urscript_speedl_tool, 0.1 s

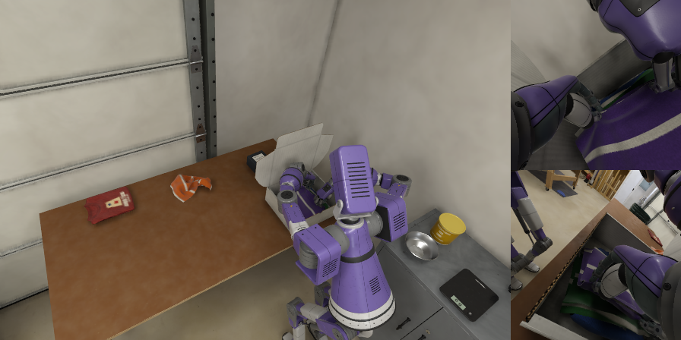R 481 1325 1092, 0 100 0, -86 0 -51, 0, tips 13 46 121, 22 56 124, 4 57 125, -13 52 122. L 412 1325 1217, 0 100 0, -86 0 -51, 0, tips 16 -45 122, 23 -57 125, 2 -54 124, -13 -50 122. Base. Camera 1390, 5 70 71, 100 -8 0

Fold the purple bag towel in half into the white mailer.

speedl(in_tool([0.000, 0.000, 0.000, 0.00, 0.00, 0.00]), a=5) # right
rq_move(255) # right
set_thumb([-0.020, -0.135, 0.075]) # right
set_index([0.006, 0.084, 0.041]) # right
set_middle([-0.004, 0.050, 0.021]) # right
set_ring([-0.001, 0.036, 0.002]) # right
speedl(in_tool([-0.002, -0.004, -0.003, 0.00, 0.00, 0.00]), a=5) # left
rq_move(255) # left
set_thumb([-0.023, 0.137, 0.086]) # left
set_index([0.005, -0.086, 0.045]) # left
set_middle([0.000, -0.059, 0.025]) # left
set_ring([0.000, -0.040, 0.000]) # left
set_base([0.000, 0.000, 0.00])
